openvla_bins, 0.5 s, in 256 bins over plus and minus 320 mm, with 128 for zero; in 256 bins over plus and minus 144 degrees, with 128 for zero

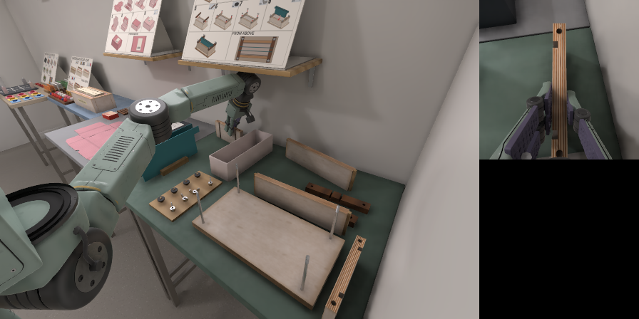R -35 -131 966, -26 57 78, 75 -39 53, 17. Base. Camera 478, -5 -84 -54

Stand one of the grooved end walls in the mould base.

127 123 118 140 124 137 1 128 128 128
